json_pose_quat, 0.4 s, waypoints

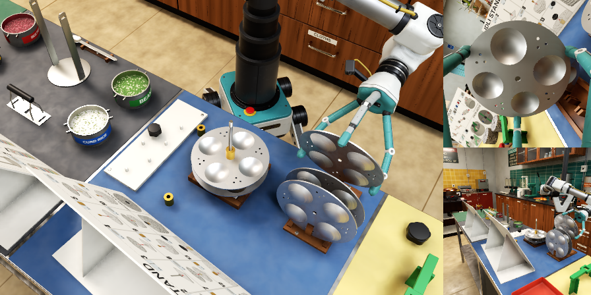R 791 -138 182, 61 -75 -26, -17 19 -97, 161, tips 0 -87 200, 75 44 199, -75 44 199. Base. Camera 1222 -485 879, -59 17 -79, 28 96 0
{"arm": {"position": [0.791, -0.138, 0.182], "rotation": [0.202, -0.269, 0.745, -0.576], "gripper": 0.161, "thumb": [0.000, -0.087, 0.200], "index": [0.075, 0.044, 0.199], "middle": [-0.075, 0.044, 0.199]}, "base": [0.000, 0.000, 0.000]}

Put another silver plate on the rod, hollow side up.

{"arm": {"position": [0.771, -0.155, 0.214], "rotation": [0.155, -0.305, 0.831, -0.439], "gripper": 0.147, "thumb": [0.000, -0.049, 0.205], "index": [0.025, 0.014, 0.202], "middle": [-0.024, 0.013, 0.202]}, "base": [0.000, 0.000, 0.001]}
